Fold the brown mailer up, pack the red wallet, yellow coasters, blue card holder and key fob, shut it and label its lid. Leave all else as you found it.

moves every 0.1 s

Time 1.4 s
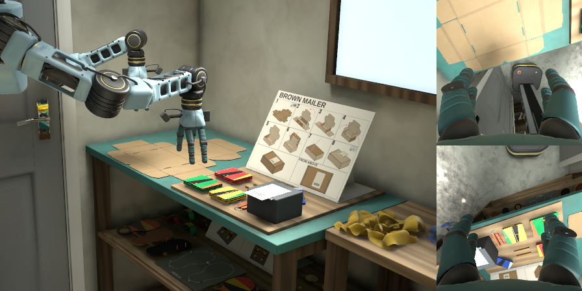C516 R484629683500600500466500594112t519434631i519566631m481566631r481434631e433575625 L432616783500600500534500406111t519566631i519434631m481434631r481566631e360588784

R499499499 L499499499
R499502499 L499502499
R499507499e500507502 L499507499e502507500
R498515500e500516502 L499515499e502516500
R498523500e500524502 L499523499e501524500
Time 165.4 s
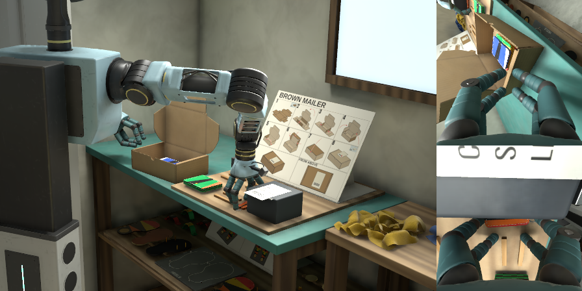C516 R523668688500600500425500434076t519456630i519548631m481527630r481473630e520571624 L431652790576559471445581521009t519513631i519487631m481487631r481513631e343607746

hold
hold
R499502499
R499500499
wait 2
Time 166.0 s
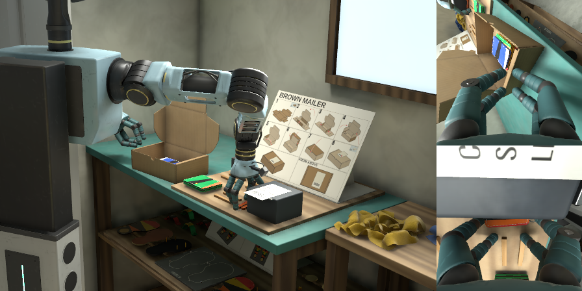C516 R523668688499600500425500434076t519456630i519548631m481527630r481472630e520571624 L431652790576559471445581521009t519513631i519487631m481487631r481513631e343607746

hold
Rm500501500r500506499
hold
hold
R499499500
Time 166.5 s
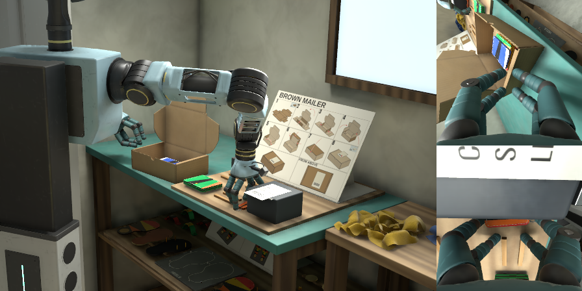C516 R523668688499600500425500434076t519456630i519548631m481527630r481477629e520571623 L431652790576559471445581521009t519513631i519487631m481487631r481513631e343607746

R499498500
hold
hold
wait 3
R499497499
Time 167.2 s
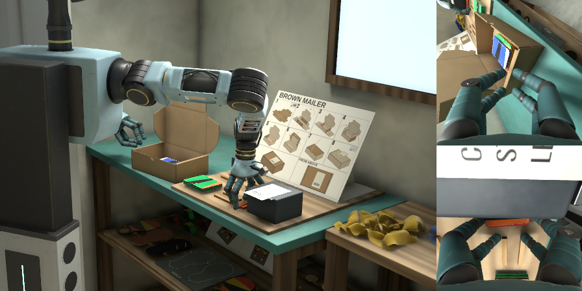C516 R523667688500600501425500434076t519456630i519548631m481527630r481478629e519571623 L431652790576559471445581521009t519513631i519487631m481487631r481513631e343607746

R499495499
R499493499
R498492499m500492499
R498492500
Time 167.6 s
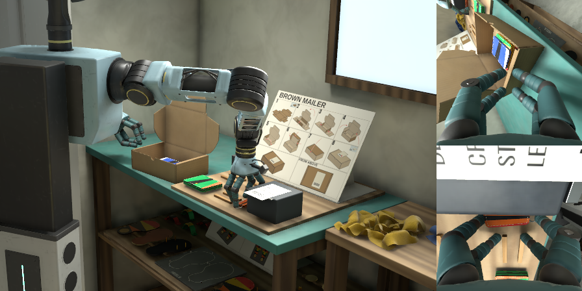C516 R523665688500600501425500434076t519456630i519548631m481526630r481478629e519570623 L431652790576559471445581521009t519513631i519487631m481487631r481513631e343607746

R499493500
hold
hold
R499499499
hold
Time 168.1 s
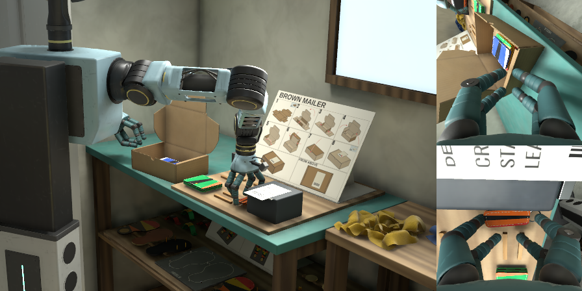C516 R523664688500600501425500434076t519456630i519548631m481520629r481478629e519569622 L431652790576559471445581521009t519513631i519487631m481487631r481513631e343607746

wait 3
R499499499
hold
hold
R494490504500501500500
R488481510500502500500
R481472518500505500500
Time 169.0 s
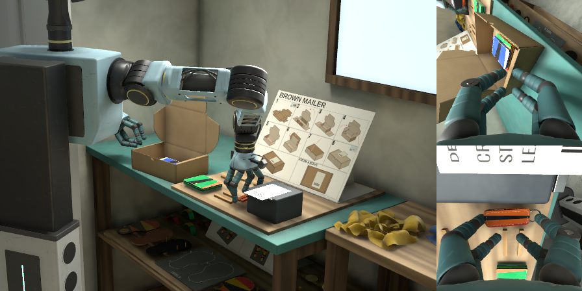C516 R521661690500600501424500435076t519456630i519548631m481520629r481478629e519569622 L431652790576559471445581521009t519513631i519487631m481487631r481513631e343607746

R477470523500509500500
R475474527500513500500
R475482528499517500500
R476489528500519500500
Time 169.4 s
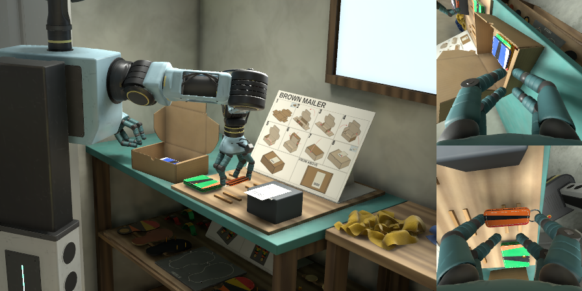C516 R513652699500600500415500447076t519456630i519548631m481520629r481478629e520572626 L431652790576559471445581521009t519513631i519487631m481487631r481513631e343607746

R478493526500520500500
R479495525500520500500
R479496525500520500500e503519526
R479496525500519500500e502516528
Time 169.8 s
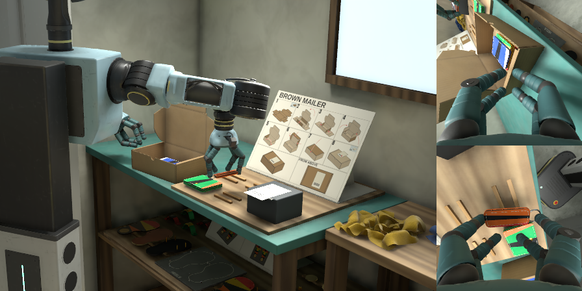C516 R506650708500600500405500469076t519456630i519548631m481520629r481478629e522580634 L431652790576559471445581521009t519513631i519487631m481487631r481513631e343607746

R478495525501519500500
R478496525501519500500
R479496525501520500500
R478496527500520500500
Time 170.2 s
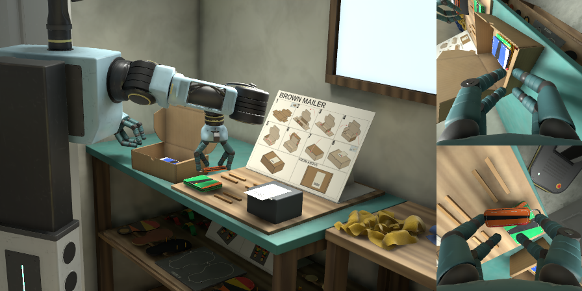C516 R499649717500600500400500493076t519457630i519548631m481520629r481478629e522585644 L431652790576559471445581521009t519513631i519487631m481487631r481513631e343606746

R478496530500520500500
R477497533501520500500
R477498536501519500500
R476498539501519500500
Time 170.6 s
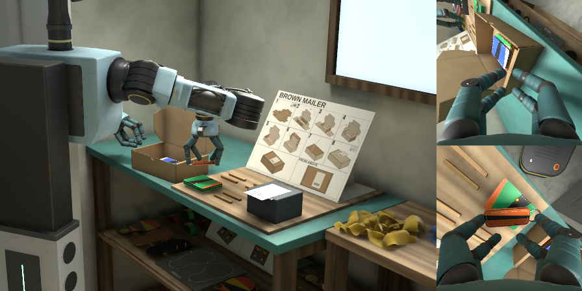C516 R491648729500600500402500518076t519457630i519549631m481520629r481478629e519591657 L431652790576559471445581521009t519513631i519487631m481487631r481513631e343606746

R475498541500519500500
R475498543501520500500
R475499543501520500500
R474499543501519500500
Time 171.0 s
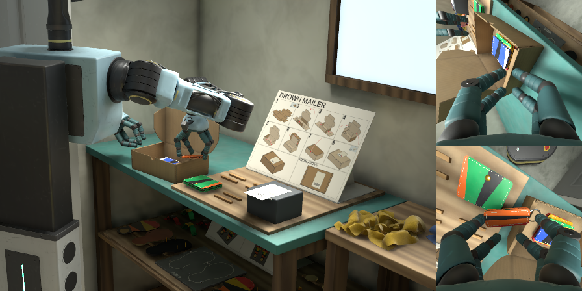C516 R483648744500600500409500541076t519457630i519549631m481520629r481478629e512596673 L431652790576559471445581521009t519513631i519487631m481487631r481513631e343606746

R472500543501517499500
R471500543501515499500
R471501542501514499500
R471504541501513500500
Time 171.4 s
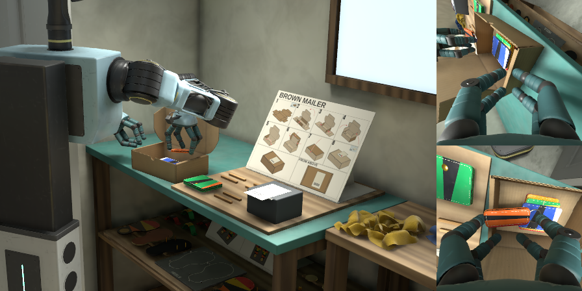C516 R473648760500600499419500558076t519457630i519549631m481520629r481478629e501598688 L431652790576559471445581521009t519513631i519487631m481487631r481513631e342606746

R472508540501512500500
R476518533502509500500
R482527525
R490529514502502499500
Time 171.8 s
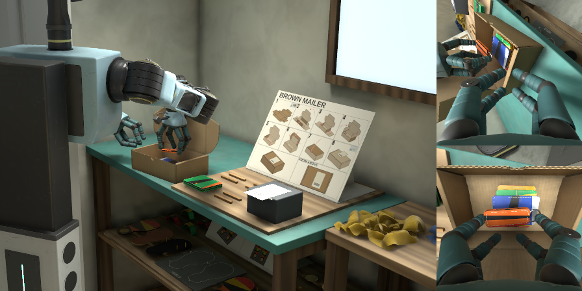C516 R464654772500600499426500568076t519457630i519549631m481520629r481478629e488598699 L431652790576559471445581521009t519513631i519487631m481487631r481513631e342606746

R496525506
R500516501501500500500
R501509500t500510500i500482500m500501500
R500504499t500503500i500494500m500501500
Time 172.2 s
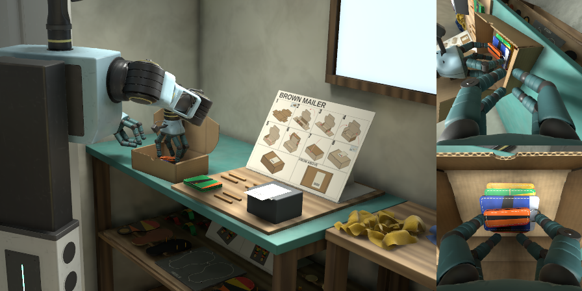C516 R463660774500600500427500568076t519457630i519549631m481520629r481478629e484600700 L431652790576559471445581521009t519513631i519487631m481487631r481513631e342606746

Rt500499500i500501500r500499500
Rt500497500i500503500m500503500r500497500
Rt500495500i500505500m500505500r500494500
Rt500490500i500510500m500525502r500475502
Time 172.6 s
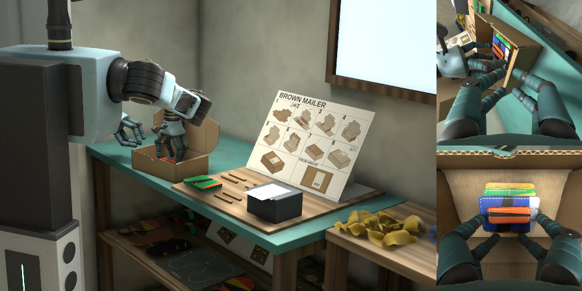C516 R463661774500600500427500568080t519455630i519550631m481522629r481476629e484600700 L431652790576558471445581521009t519513631i519487631m481487631r481513631e342606746

Rt500495500i500505500m500526502r500476502
Rt500499500i500499500m500522501r500480501
Ri500494501
hold
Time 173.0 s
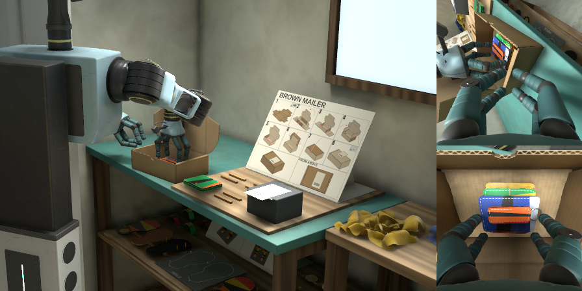C516 R463661774500600500427500568089t519449630i519554631m481548631r481452631e484600700 L431652790576558471445581521009t519513631i519487631m481487631r481513631e342606746

Rt500499501i500498500m500504500r500496500
R500495498
R500490498
R500484499
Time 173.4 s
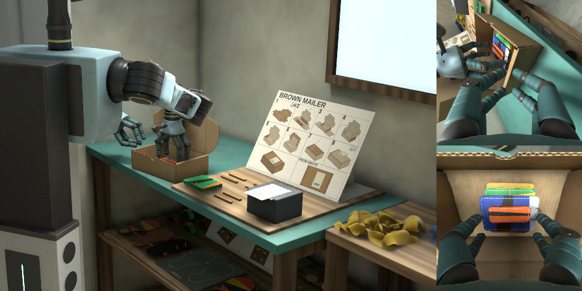C516 R463660774500600500427500568088t519448631i519552631m481551631r481449631e484600700 L431652790576558471445581521009t519513631i519487631m481487631r481513631e342606746

R500482499m500501500
R500486499
hold
hold
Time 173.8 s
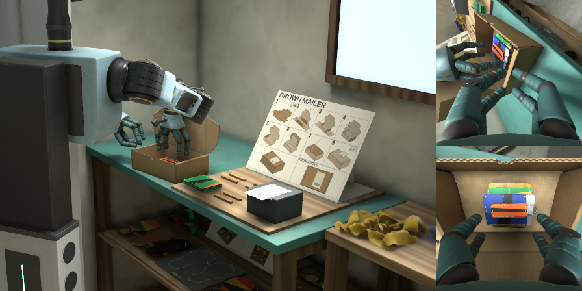C516 R463655774500600500427500568088t519448631i519552631m481552631r481448631e485598700 L431652790576558471445581521009t519513631i519487631m481487631r481513631e342606746

hold
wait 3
R501500497
hold
hold
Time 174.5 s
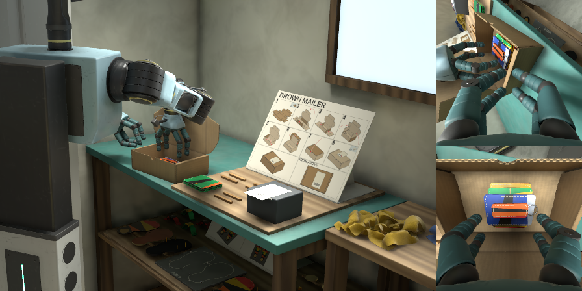C516 R463655774500600500427500568088t519448631i519552631m481552631r481448631e485598700 L431652790576558471445581521009t519513631i519487631m481487631r481513631e342606746

hold
R500499499
hold
Ri500499500r500501500 L500500498
R501497499t500504500i500492501m500494501r500507501e500495503 L503502495
R502495499i500496500m500496500r500504500 L507506493
R502492499t500501500i500499500m500501500r500500499 L508510492
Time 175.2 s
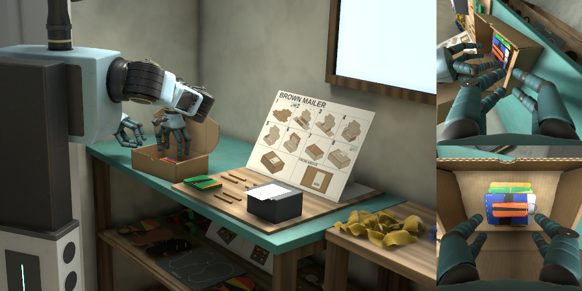C516 R464654774500600500427500568081t519451631i519547631m481548632r481452632e486597700 L432653789576558471445581521009t519513631i519487631m481487631r481513631e343607745

R501492499t500504500i500493500m500494500r500507500 L508513492
R500491499i500497500m500497500r500503500 L505514493
R500491499t500504500i500496500r500505500 L503514495
R500491498t500504500i500498500m500497500r500503500 L501511497
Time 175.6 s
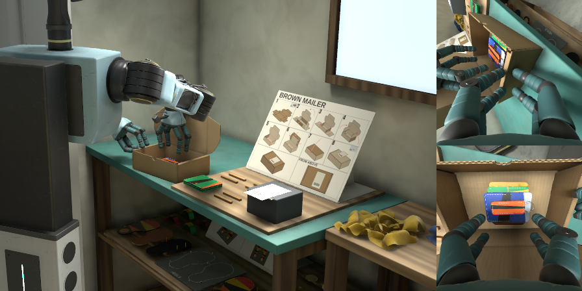C516 R464652774500600500427500568074t519454631i519544631m481546632r481455631e487596701 L434657787576558471446581521011t519513631i519486631m481487631r481513631e345609744

R501491497t500504500i500496500m500497500r500505500 L501509498
R503492496501499500500t500504500i500495500m500497500 L502507498i500506499
R504492494502497500500t500504500m500496500r500505500 Li500510499
R507492490503496500500t500504500i500495500r500505500 Li500513498
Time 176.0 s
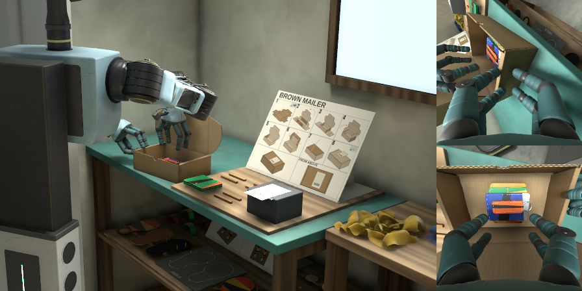C516 R464649773500600502426499567065t519459631i519540631m481543632r481460631e489595700 L433659787576558470446582520019t519513631i519478633m481487631r481513631e346609744

R509492486505494500500t500504500i500495500m500491500r500505500 Li500515497
R513492480507491499500t500505500i500495500m500496500r500505500 Li500517496
R516492475508489499500t500505500i500495500m500491500r500505500 Li500519496
R519493470509487499500t500505500i500495500m500495500r500505500 Li500520495
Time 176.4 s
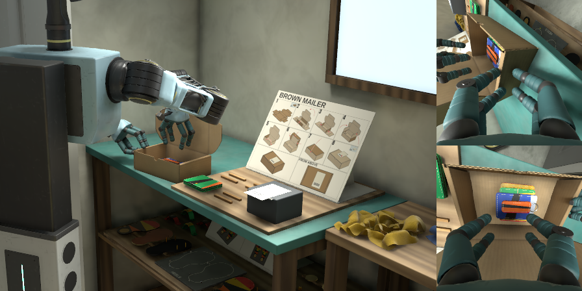C516 R468646767501600510420495559054t519465631i519535631m481536632r481466631e498597692 L434658787576557470446582520018t519513631i519478633m481487631r481513631e347609744

R520492469510486499500t500505500i500495500r500505500 Li500521494
R520493468511485499500t500505500i500495500m500494500r500505500 Li500522493
R520493468511485499500t500502499i500496499m500496499r500504499 Li500523493
R520493468510485499500t500507498i500489497m500488497r500511497 Li500524492
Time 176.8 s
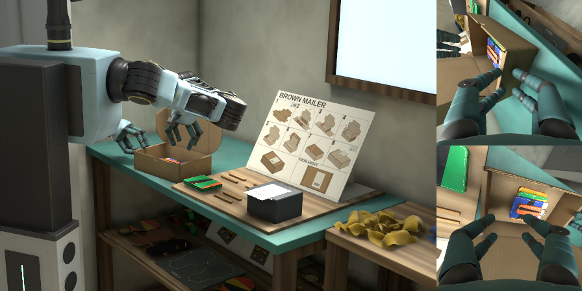C516 R475643757500597524410489543043t519470631i519529631m481530632r481471631e510597676 L434658787576557470446582520016t519513631i519480633m481487631r481513631e347609744

R520493470510484499500t500505500i500495500m500494500r500505500 Li500525492
R521494473511483499500i500496501r500504501 Li500525491
R523494478512483499500t500503501i500497501m500497501r500502501 Li500526490
R524495484513482499500t500504500i500496500m500496500r500504500 Li500526490
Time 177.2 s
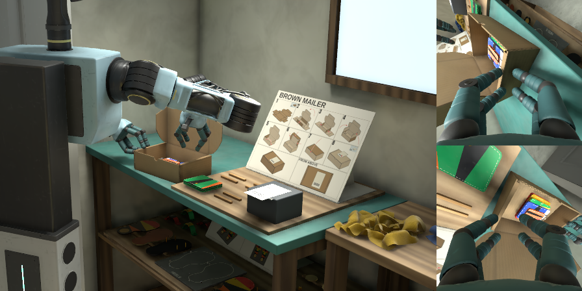C516 R482641747495593536404486523032t519475631i519523631m481523631r481477631e518593658 L434658787576557470446582520014t519513631i519482633m481487631r481513631e347609744

R524496489513482499500t500505500i500495500m500495500r500505500 Li500527489
R524497494514482499500t500505500i500496500m500495500 Li500527489
R524498497514482499500t500502499i500497499m500497499 Li500528488
R524498498514481499500t500507498i500490497m500489497r500510497
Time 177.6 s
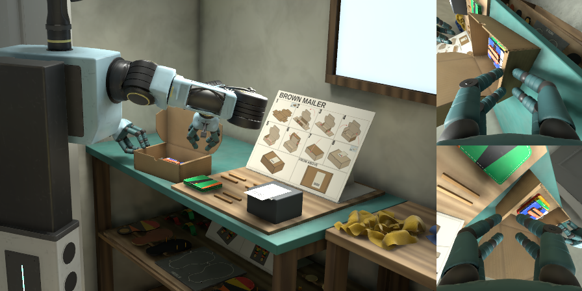C516 R491639744486586550401485498021t519481631i519518631m481518631r481482631e521587645 L434658787576557470446582520013t519513631i519483632m481487631r481513631e347609744

R524499498514481498500t500504500i500496500m500495500r500505500 Li500528487
R524498498514481498500 Li500528487
R524498498514482498500t500502501i500499501m500498501r500502501 Li500529487
R525498499514482499500t500504501i500497501r500503501 Li500529487
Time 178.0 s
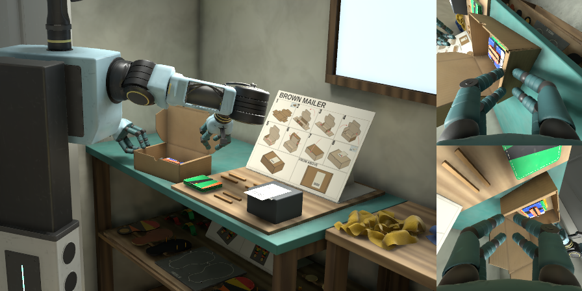C516 R499639744475577559404489473013t519485631i519514630m481513631r481487631e522583637 L435658787576557470446582520012t519513631i519485632m481487631r481513631e347609744

R526498501515482499500t500504500m500496500r500504500
R529498508514482498500t500505500i500496500m500496500r500504500 Li500529486
R531498517513484498500t500505500i500495500m500496500r500505500
R525499532509489499500t500505500i500495500m500496500r500504500 Li500529486
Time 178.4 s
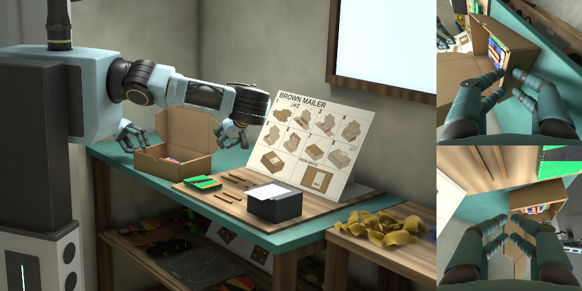C516 R509638746462567564412497452002t519491631i519510631m481508631r481492631e521584637 L435657787576557470446582520011t519513631i519485632m481487631r481513631e347609744

R514499543506494499500t500505500i500496500m500496500r500504500e497523540
R494499542t500502499i500498499m500498499r500502499e496518537 L497509500i500529486
R478499532501499499500t500503499i500495498m500495498r500506498e497510526
R470500513t500501498i500497498m500497498r500503498 Li500530485e499499501
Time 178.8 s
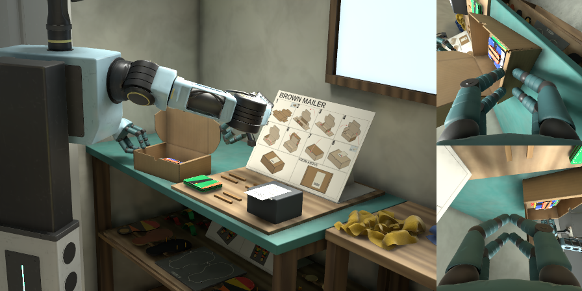C516 R511638759459564565415499447000t519494631i519507631m481506631r481493631e520591649 L435657787576557470446582520010t519513631i519486631m481487631r481513631e347609744

R470500499t500497500i500502500m500503500r500498500
R476500493t500492500i500507500m500507500r500493500
R481500495t500494500i500506500
R486500498t500492500i500508500m500511500r500492500
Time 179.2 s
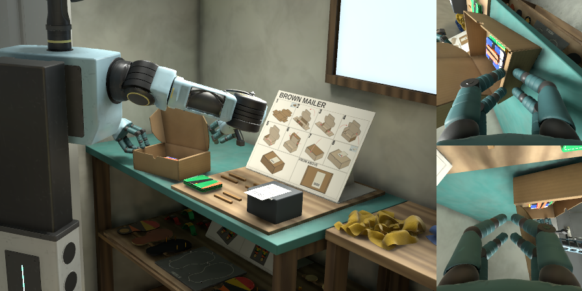C516 R502637758459564565415500447008t519488631i519512631m481510631r481489631e520590647 L434657787576557470446582520010t519513631i519487631m481488631r481513631e346608745

R489500501m500511500r500494500
R491500502t500494500i500506500m500513500r500493500
R491500502t500495500i500506500m500512500r500494500
R491500502t500495500i500506500m500511500r500494500
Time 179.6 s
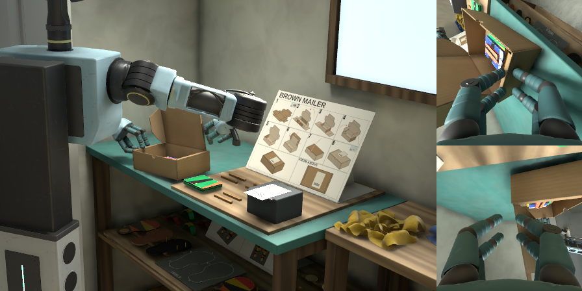C516 R499638758459564565415500447022t519481631i519519631m481522630r481481631e520590647 L434657787576557470446582520010t519513631i519487631m481487631r481513631e346608745

R491500502t500494500i500507500m500511500r500494500 Li500529486
R489500503m500512501r500495500 Lt500499500
R487500505t500495500i500506500m500514501r500494500 Li500528487
R483501509i500504500m500515502r500496500
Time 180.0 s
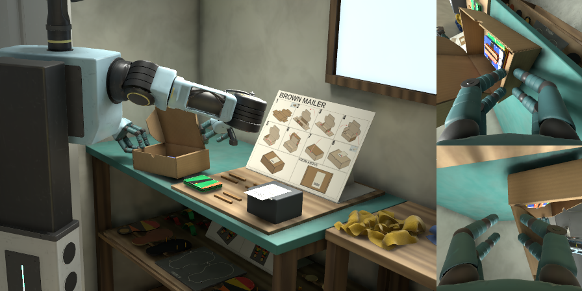C516 R497637759459564565415500447033t519475631i519525631m481523629r481476631e520590648 L434657787576557470446582520009t519514631i519488630m481487631r481513631e346608745

R480502513i500502500r500498500 Lt500498500
R476502518m500517503 Lt500497500
R475502520i500501501m500511503r500501500 Li500525488
R481501519t500504499i500494499m500492500r500507498 Lt500497499i500526488
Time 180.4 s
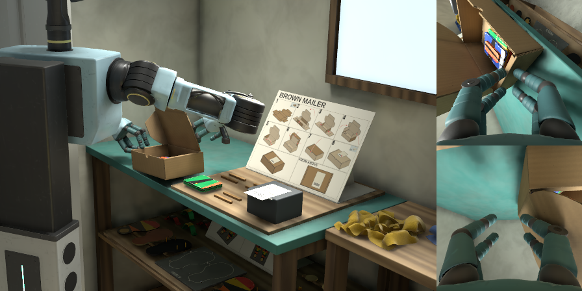C516 R490637764458564565416500446036t519473631i519525631m481535631r481473631e519593653 L434657787576557470446582520009t518514632i519488631m481487631r481513631e346608745

R486501515t500509498i500488497m500480497r500514496
R490501513t500513497i500482494m500474494r500520494 Li500526488
R492501511t500511497i500486495 Lt501497499i500526488
R494501510t500510497i500487495m500484494r500514495
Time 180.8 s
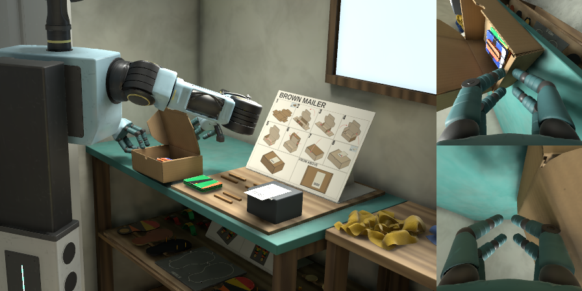C516 R486637768458564565416500446008t519485628i519509626m481512627r481490626e518595657 L434657786576557470446582520009t518512631i519487632m481487631r481513631e346608745

R496501509t500506499i500493499m500492498r500507498
R497501508t500507499i500493498m500492498r500508498 Li500527487
R498501507t500504500i500497500m500495499r500505499 Lt500499499
R498500507t500498502i500505504m500503503r500497503 Li500527486
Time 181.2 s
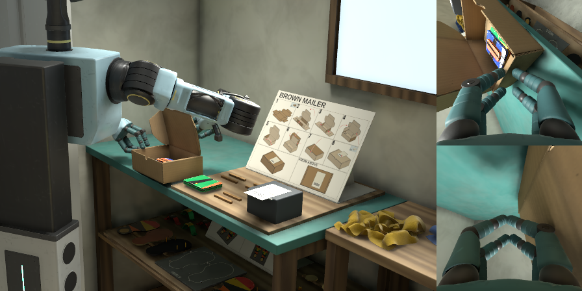C516 R485637771459564565416500446000t519491628i519503625m481507626r481494626e517595660 L434657786576557470446582520009t519512631i519486632m481487631r481513631e346608745

R500500506t500496502i500507504m500505503r500495503
R501500506t500497502r500496503 Lt501500500
R502501506t500504500i500496499m500495499r500505499
R501501505t500510496i500487494m500486494r500514494 Li500527486
